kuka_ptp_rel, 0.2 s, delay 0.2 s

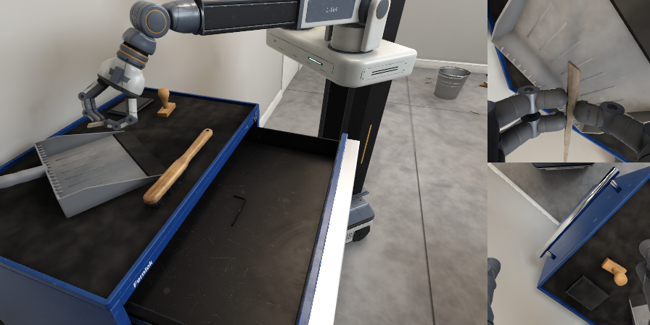R joints -21 115 156 0 -115 -69, 538 18 351, 0 0 -100, 0 100 0, 126, tips 0 -75 146, 12 74 147, -12 74 147. L joints 12 94 256 0 -56 -41, 860 339 209, 61 13 -78, -71 53 -46, 4, tips 0 13 129, 12 -9 130, -12 -9 130. Torso joints 693. Camera 814 1002 534, -32 -74 -59, -91 41 -2

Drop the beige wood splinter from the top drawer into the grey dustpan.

L: PTP_REL {A1 0.01, A2 -1.52, A3 4.3, A4 0.01, A5 1.52, A6 -0.01}
L: GRIP(0.0)
